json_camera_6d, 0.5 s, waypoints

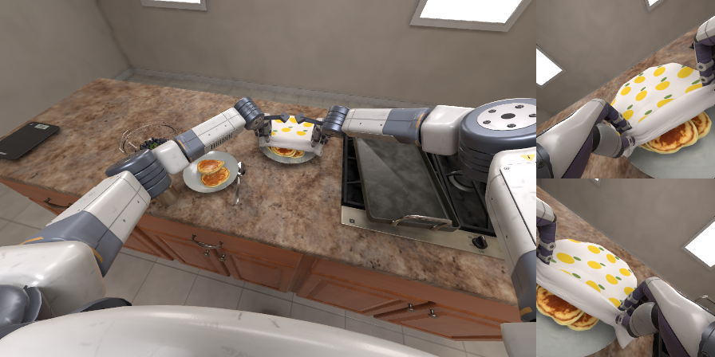R 177 -140 782, -9 54 84, 17 -82 54, 0, tips 16 36 125, 22 51 126, 2 50 125, -12 47 122, -28 49 110. L -2 -162 802, 12 56 82, -16 82 -54, 3, tips 16 -36 125, 21 -54 127, 5 -54 126, -13 -47 121, -28 -49 109. Base. Head 9 52. Camera 1507, 0 -62 -78
{"right": {"position": [0.177, -0.140, 0.782], "rotation": [-0.982, -0.188, 0.017, 0.167, -0.824, 0.542], "gripper": 0.000, "thumb": [0.016, 0.036, 0.125], "index": [0.022, 0.051, 0.126], "middle": [0.002, 0.050, 0.125], "ring": [-0.012, 0.047, 0.122], "little": [-0.028, 0.049, 0.110]}, "left": {"position": [-0.002, -0.162, 0.802], "rotation": [0.980, 0.066, -0.189, -0.161, 0.823, -0.544], "gripper": 0.003, "thumb": [0.016, -0.036, 0.125], "index": [0.021, -0.054, 0.127], "middle": [0.005, -0.054, 0.126], "ring": [-0.013, -0.047, 0.121], "little": [-0.028, -0.049, 0.109]}, "base": [0.000, 0.000, 0.000], "head": [0.149, 0.900]}

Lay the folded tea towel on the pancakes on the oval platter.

{"right": {"position": [0.174, -0.125, 0.773], "rotation": [-0.982, -0.188, 0.013, 0.162, -0.801, 0.576], "gripper": 0.000, "thumb": [0.019, 0.069, 0.109], "index": [0.019, 0.030, 0.115], "middle": [0.005, 0.041, 0.121], "ring": [-0.012, 0.046, 0.122], "little": [-0.028, 0.050, 0.109]}, "left": {"position": [-0.004, -0.148, 0.793], "rotation": [0.981, 0.065, -0.184, -0.161, 0.804, -0.572], "gripper": 0.000, "thumb": [0.019, -0.071, 0.108], "index": [0.019, -0.032, 0.117], "middle": [0.005, -0.044, 0.120], "ring": [-0.012, -0.047, 0.122], "little": [-0.028, -0.049, 0.109]}, "base": [0.000, 0.000, 0.000], "head": [0.148, 0.899]}
